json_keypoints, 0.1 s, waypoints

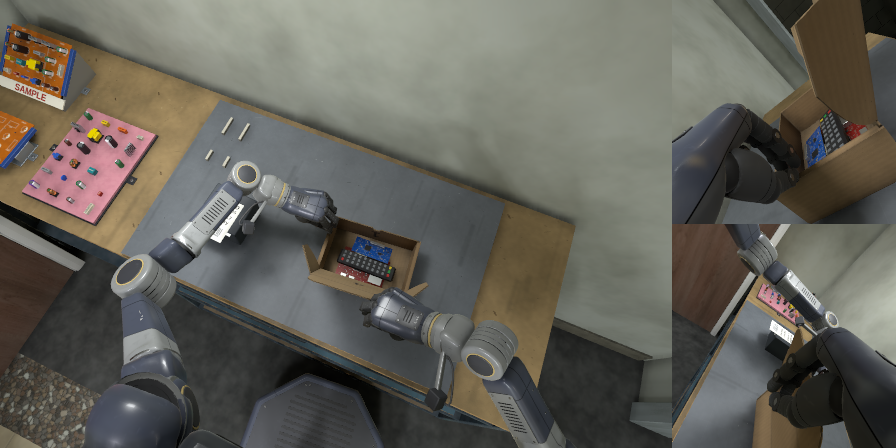R 348 -52 1121, 5 34 -94, 16 93 34, 0, tips 15 39 124, 24 51 126, 6 52 125, -10 40 66, -21 39 59. L 562 113 970, 6 -47 -88, -1 88 -47, 0, tips 15 -39 124, 23 -51 125, 7 -51 125, -10 -40 66, -22 -39 59. Base. Camera 194 -28 1949, 36 12 -93, 32 -95 0
{"right": {"points": [342.2, -92.0, 1233.7, 346.7, -61.0, 1117.4, 350.0, -42.5, 1124.2], "thumb": [15.4, 39.1, 124.3], "index": [23.7, 50.7, 125.5], "middle": [6.0, 51.9, 125.2], "ring": [-9.9, 40.1, 66.1], "little": [-21.4, 39.0, 59.4]}, "left": {"points": [554.4, 168.7, 1075.7, 561.8, 121.7, 965.1, 562.0, 104.0, 974.4], "thumb": [15.5, -39.4, 124.3], "index": [23.5, -51.2, 125.5], "middle": [6.6, -50.9, 125.4], "ring": [-10.0, -40.4, 66.1], "little": [-21.6, -39.3, 59.3]}, "base": [0.0, 0.0, 0.000]}

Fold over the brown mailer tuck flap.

{"right": {"points": [360.9, -61.4, 1242.1, 364.7, -35.9, 1124.4, 366.9, -16.9, 1130.3], "thumb": [15.4, 41.0, 124.2], "index": [23.7, 50.4, 125.4], "middle": [7.0, 51.9, 125.2], "little": [-20.7, 39.1, 58.9]}, "left": {"points": [553.9, 168.8, 1063.0, 561.6, 122.0, 952.3, 561.8, 104.3, 961.6], "thumb": [15.5, -42.4, 123.4], "index": [23.5, -49.2, 124.5], "middle": [5.6, -48.9, 124.4], "ring": [-10.0, -40.3, 65.8], "little": [-20.8, -38.9, 59.3]}, "base": [0.1, -0.4, 0.001]}
